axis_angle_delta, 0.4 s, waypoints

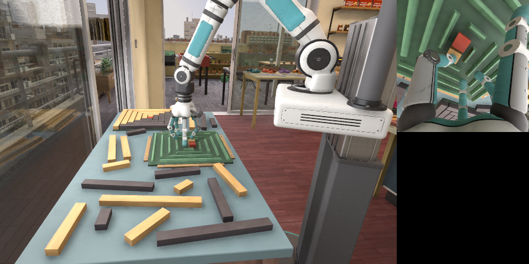R 515 17 45, 0 0 -100, 100 7 0, 51, tips 0 -34 146, 109 -35 133, 20 28 146, -20 27 146, -113 -37 129. Base. Camera 180 906 424, 27 -89 -36, -95 -30 3

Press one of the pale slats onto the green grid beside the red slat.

position: -0.2 -0.1 -2.2; gripper: 5.2; thumb: 0.0 0.0 0.0; index: 0.2 -0.1 -0.2; middle: 0.0 0.0 0.0; ring: 0.0 0.0 0.0; little: 0.1 0.0 0.0
base: 0.0 0.0 0.0
